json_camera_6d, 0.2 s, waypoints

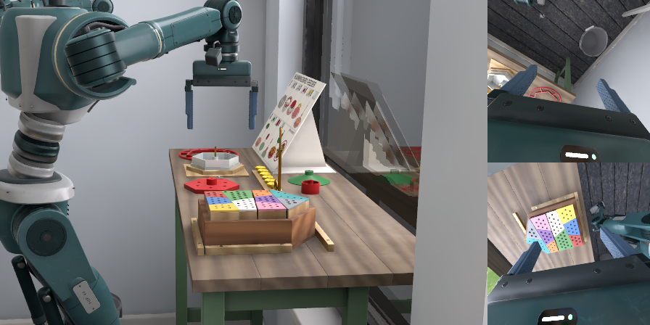R -44 -78 1453, -2 98 19, -100 0 -8, 110. L -430 -264 2274, -1 98 20, -50 -18 85, 110. Base. Camera 1305, 1 -98 -20
{"right": {"position": [-0.044, -0.078, 1.453], "rotation": [0.073, 0.193, -0.979, -0.997, -0.001, -0.075], "gripper": 0.110}, "left": {"position": [-0.430, -0.264, 2.274], "rotation": [-0.867, 0.087, -0.491, -0.499, -0.180, 0.848], "gripper": 0.110}, "base": [0.000, 0.000, 0.000]}

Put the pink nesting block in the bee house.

{"right": {"position": [-0.044, -0.075, 1.454], "rotation": [0.073, 0.194, -0.978, -0.997, -0.004, -0.075], "gripper": 0.110}, "left": {"position": [-0.430, -0.264, 2.274], "rotation": [-0.867, 0.087, -0.491, -0.499, -0.179, 0.848], "gripper": 0.110}, "base": [0.000, 0.000, 0.000]}
